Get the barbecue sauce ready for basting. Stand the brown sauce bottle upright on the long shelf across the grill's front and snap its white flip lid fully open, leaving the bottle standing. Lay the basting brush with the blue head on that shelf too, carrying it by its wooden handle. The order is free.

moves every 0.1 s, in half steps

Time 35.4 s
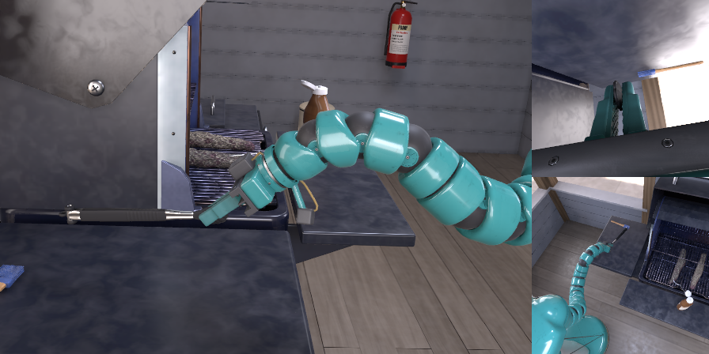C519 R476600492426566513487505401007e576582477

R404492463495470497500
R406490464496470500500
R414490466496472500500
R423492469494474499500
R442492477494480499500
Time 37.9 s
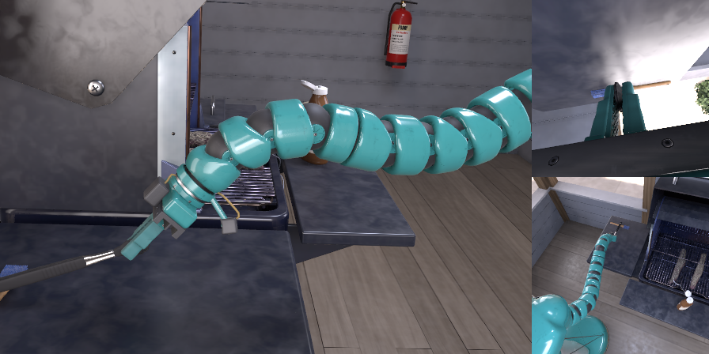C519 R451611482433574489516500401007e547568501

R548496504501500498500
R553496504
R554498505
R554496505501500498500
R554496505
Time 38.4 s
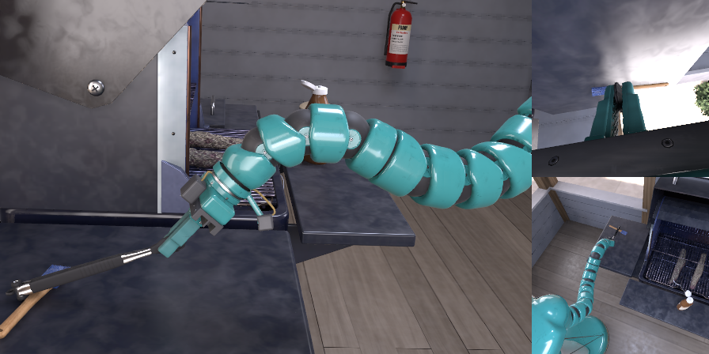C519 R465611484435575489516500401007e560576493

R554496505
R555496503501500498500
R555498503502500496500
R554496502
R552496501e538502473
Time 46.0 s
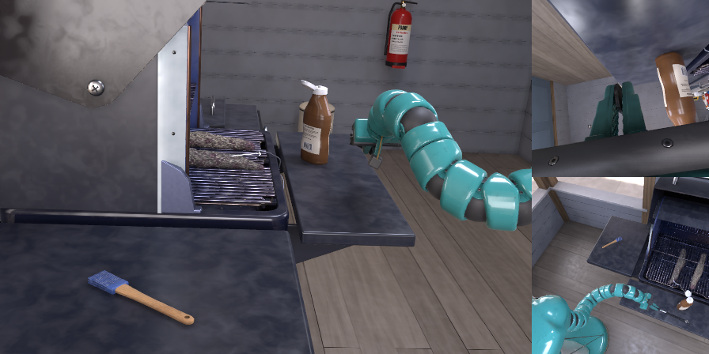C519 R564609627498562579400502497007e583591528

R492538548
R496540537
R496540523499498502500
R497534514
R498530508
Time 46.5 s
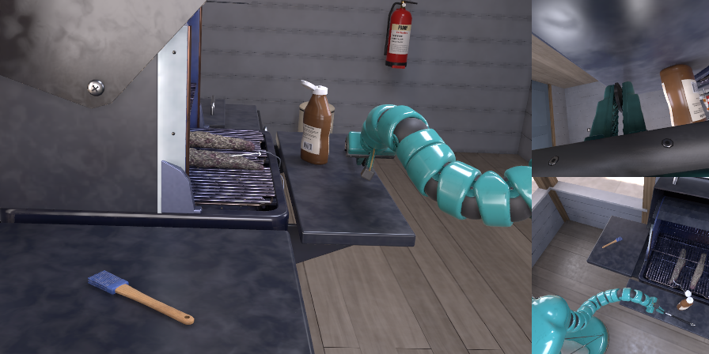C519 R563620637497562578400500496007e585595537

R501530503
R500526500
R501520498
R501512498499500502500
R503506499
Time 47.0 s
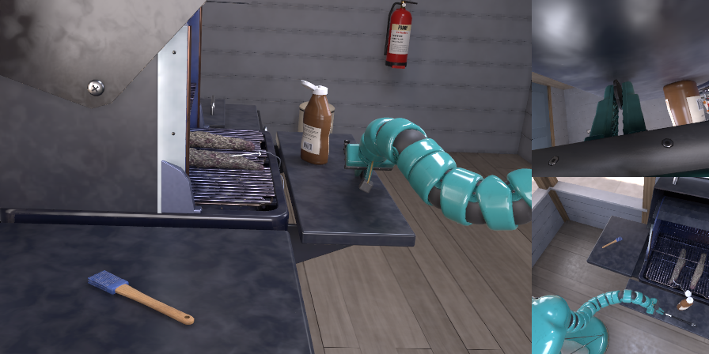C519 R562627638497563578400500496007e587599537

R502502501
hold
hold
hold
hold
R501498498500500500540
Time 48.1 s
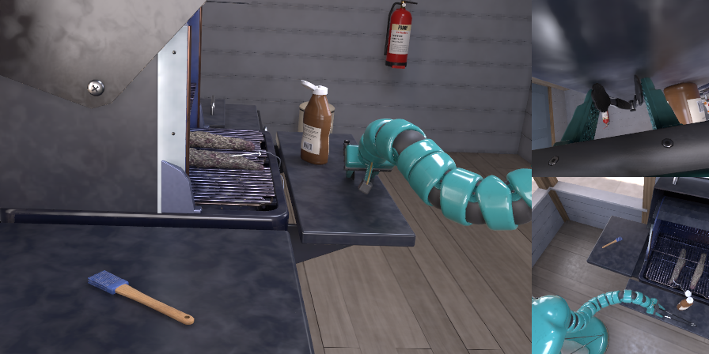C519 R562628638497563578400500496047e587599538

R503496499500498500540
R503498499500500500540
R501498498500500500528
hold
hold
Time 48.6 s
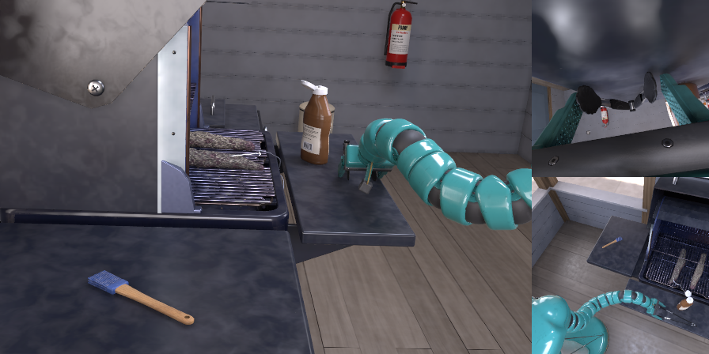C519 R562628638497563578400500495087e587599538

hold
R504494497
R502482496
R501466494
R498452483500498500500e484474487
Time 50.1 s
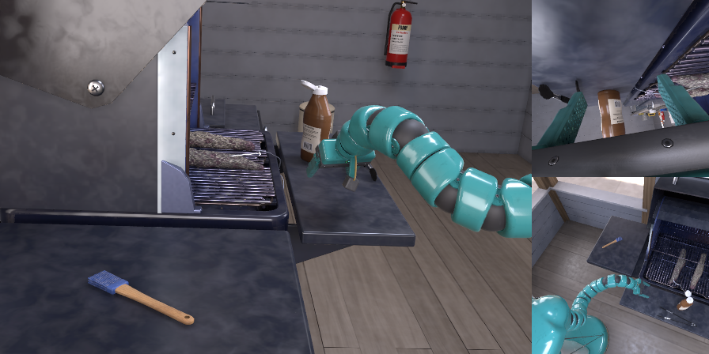C519 R538615600480566573404502471082e581589507

R439502403496480498500
R439502403496480498500
R440502401496480498496
R441500399498480499500e498486453
R442498402498482499500
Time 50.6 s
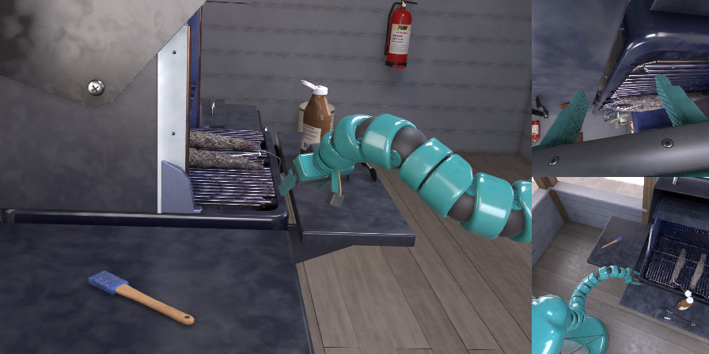C519 R520615571468568566412503453078e581586494

R442498402498482499500
R442500402496480498496
R442500402496480500500
R442498402497480501500
R441500399498480499500
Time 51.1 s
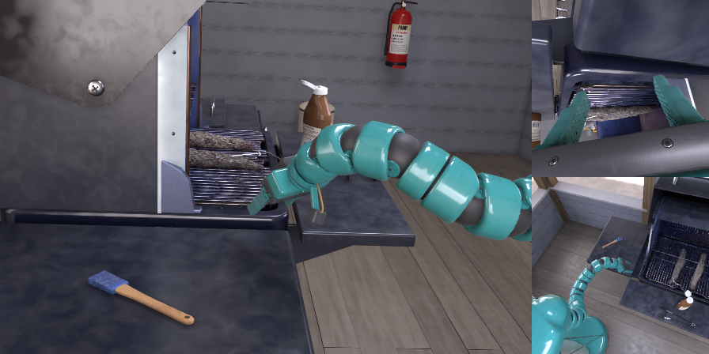C519 R504616545458570558421504439074e580584485

R441500399496480498496
R442498402496480500500e481478485
R442496402497480501500
R443498400496480500500
R442498402496480500500
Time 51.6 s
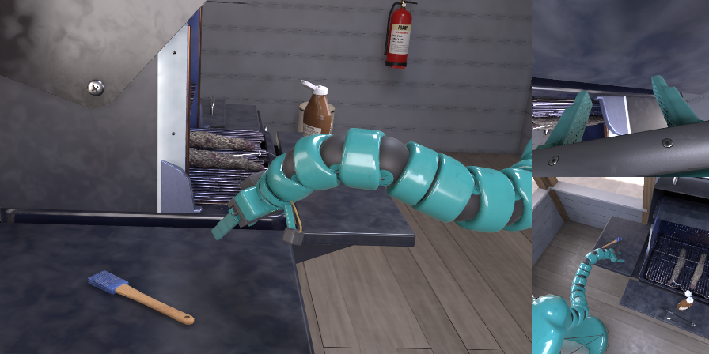C519 R487616519450572549433504426070e574580480

R442498402496480500500
R444500399496478500500
R444496399495478502500
R445498400495480502500
R449498406496480500500
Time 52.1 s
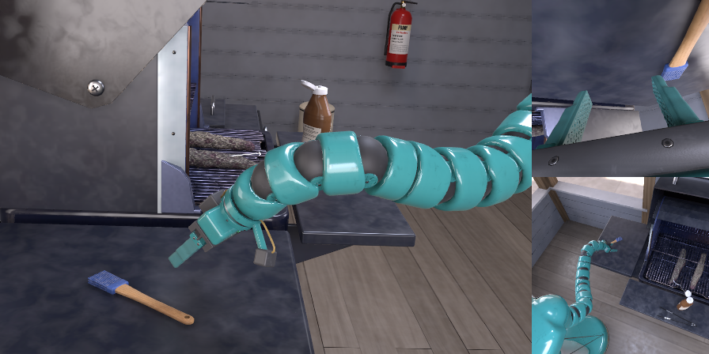C519 R473616495443573539446502416070e562573481

R452498412496480500500
R461498426496484500500
R472498443496488500500e456456501
R486498467496492500500
hold
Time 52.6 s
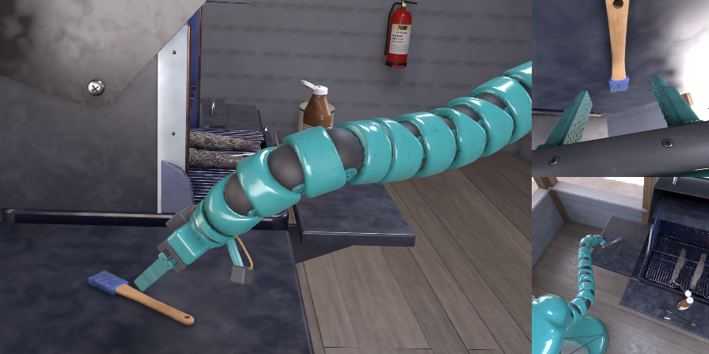C519 R462617475439574530457501410070e551563480

hold
hold
R499508497500500500495
R499522497500500500487
R500532496
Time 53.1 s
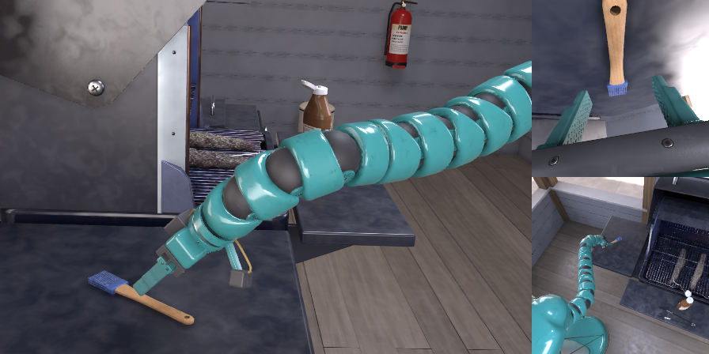C519 R461619475439574528458500409070e550564480

R500536496500500500484
R499534497
R499526497
R501516498
R504510497
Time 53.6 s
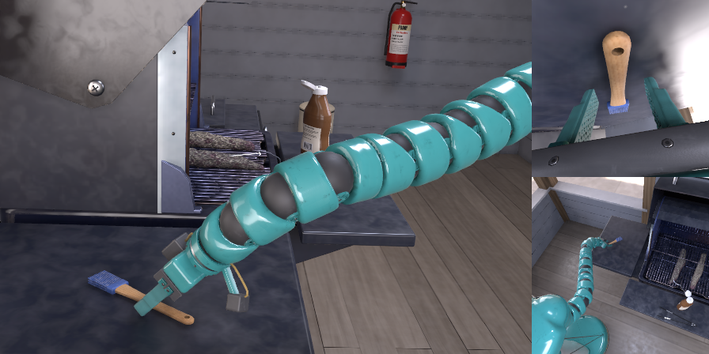C519 R461628474439574529458500409054e549567479

R503504499
hold
hold
R503500499500500500460
R503500499500500500460
R503500499500500500460
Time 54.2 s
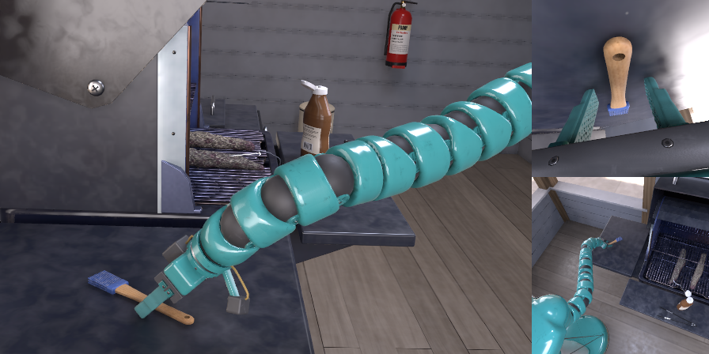C519 R461628474439574528458500409054e549568479

hold
hold
R502500501500500500469
hold
hold
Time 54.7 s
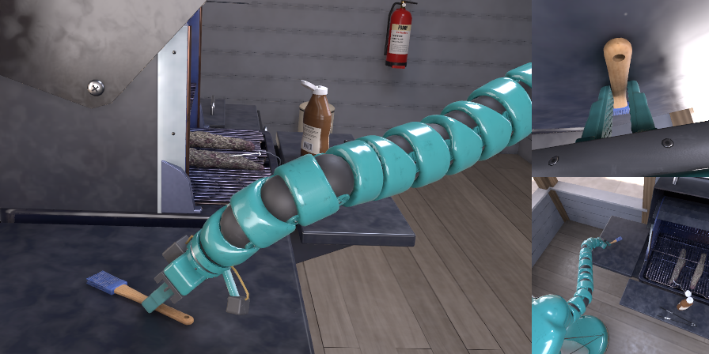C519 R461628474439574528458500409018e549568479

hold
hold
R501498498
R503488499
R503474499
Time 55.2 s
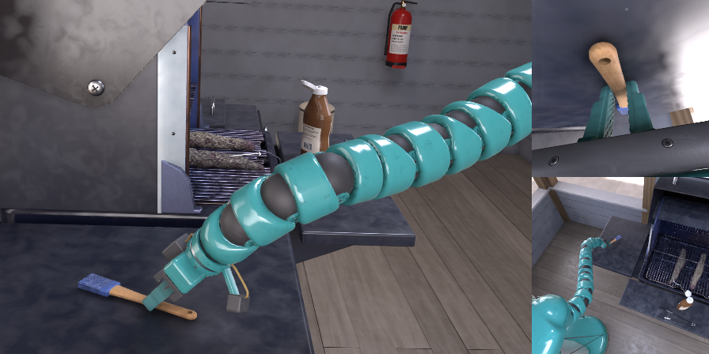C519 R461628475440574529458500409016e549567479

R501460498
R502454496
R503458499e495474504
R503468499
R501482498
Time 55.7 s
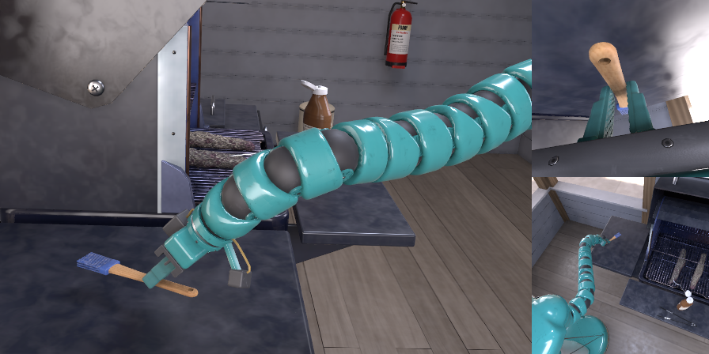C519 R461618474439574528458500409016e550562480

hold
hold
R503496499
R505496503
R515498519500504500500
R527498538502508501500
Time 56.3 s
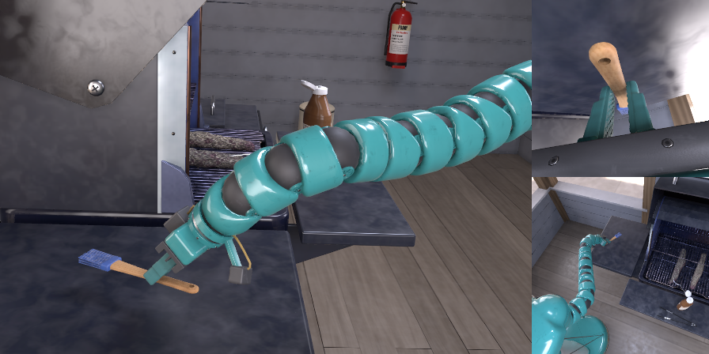C519 R462617476440574529457500410016e551563481

R543500555502510501500
R552498572503514499500
R558500582503516499500
R560500583503518499500
R563500585503518499500
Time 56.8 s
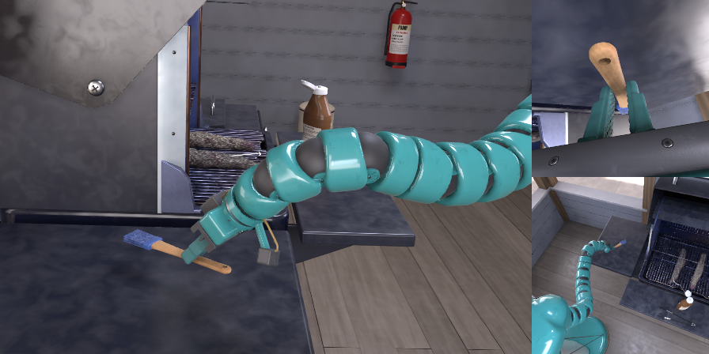C519 R473617493443575535448500415016e566573481

R567498587503518499500
R568498588503518499500
R567498582503516499500
R567498582503516499500
R569498586504516500500
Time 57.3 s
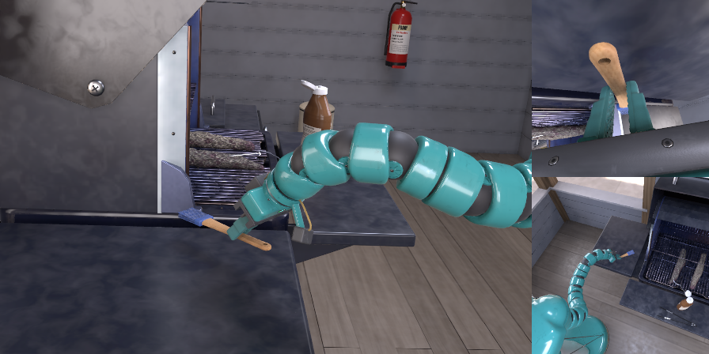C519 R491617517449575543436500423016e579578478

R569496586504516500500
R571496582503516499500
R573496583503516499500e514550524
R572494585503516499500
R568486588504516502500
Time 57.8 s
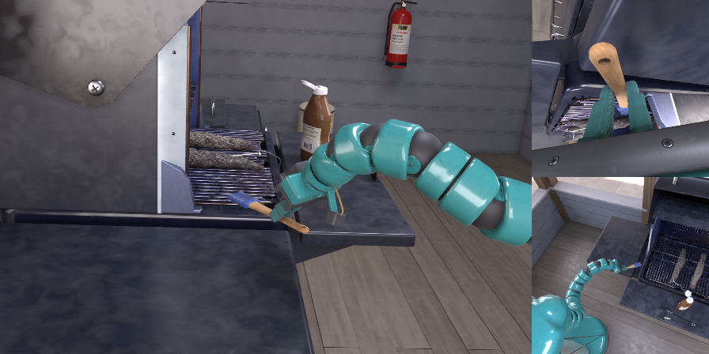C519 R512616542456574550425500434016e586584482

R571494587502516501500
R572498585501516498500
R573500583501516498500e510504528
R573502583502516501500e509496525
R573502583502516501500e507498529
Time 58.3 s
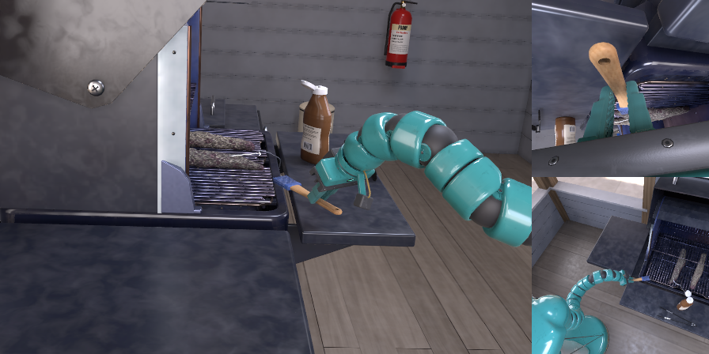C519 R531617565463574556416500445016e589586489

R569504579500514500500
R565508572500514500500
R554518559501512498500
R540528540501508498500
R524532522
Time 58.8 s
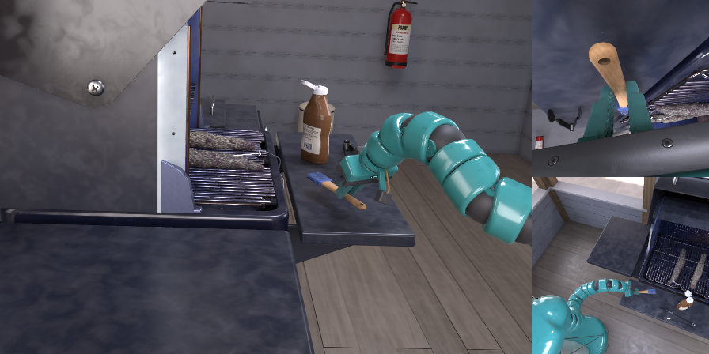C519 R546621583470575559411500455016e592589498

R510532510
R502528501e512522507
R502522496
R504512497
hold
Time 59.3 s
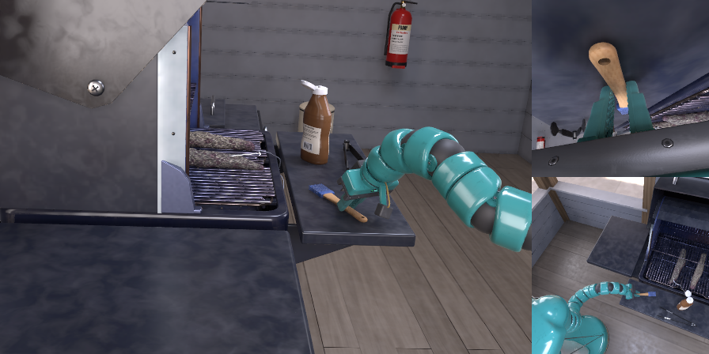C519 R547628584470574560411501455016e594593499

hold
R502498496500502500530
hold
R503498499500500500500
hold
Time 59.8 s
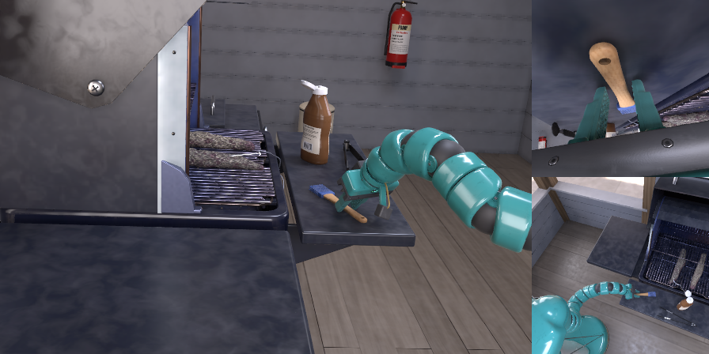C519 R547628584471574560410500456039e594593499

hold
R501498498
R501496498
R501488498
R503476499500500500506
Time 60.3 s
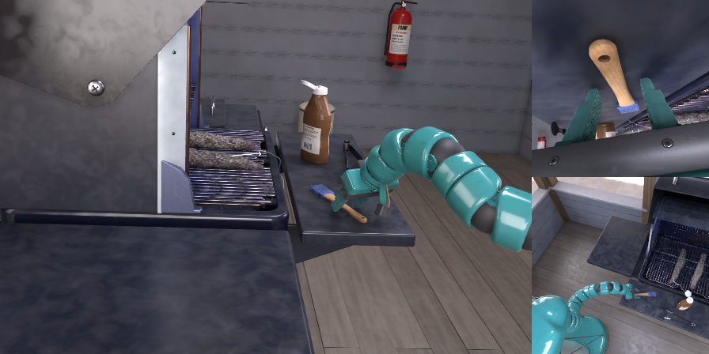C519 R547628584470574560410500455046e594593499

R504462497
R502448496500500500514
R501438498
R500436500500500500506
R500442500e477474505
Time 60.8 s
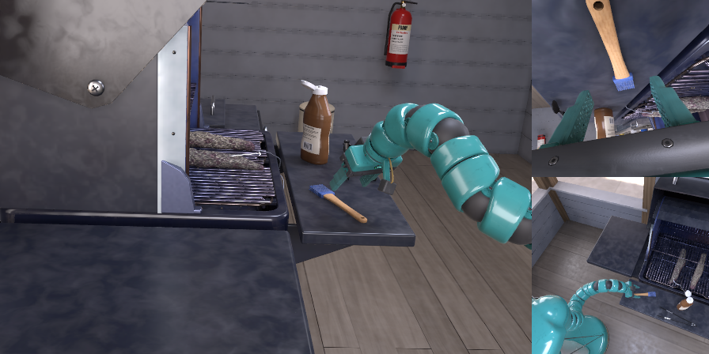C519 R547614584470574560411500455066e590588500

R501458498e480478503
R500474500
hold
hold
hold
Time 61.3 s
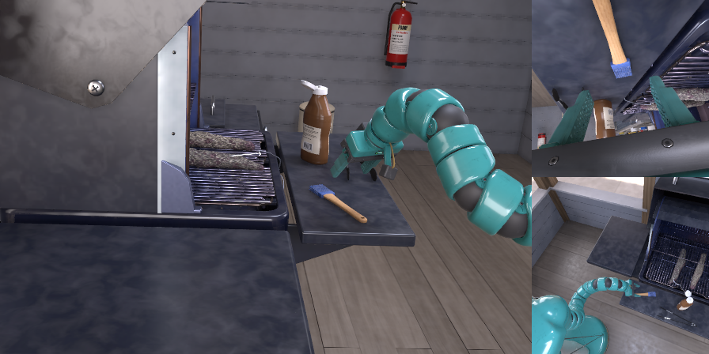C519 R547608584470574560410500455066e587585501

hold
hold
hold
hold
hold
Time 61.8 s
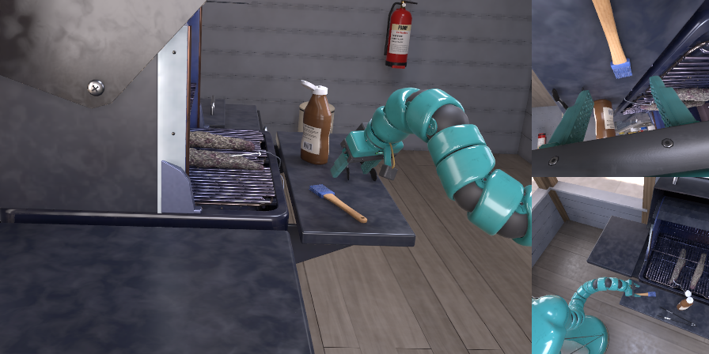C519 R547608584470574560410500455066e587585501

done
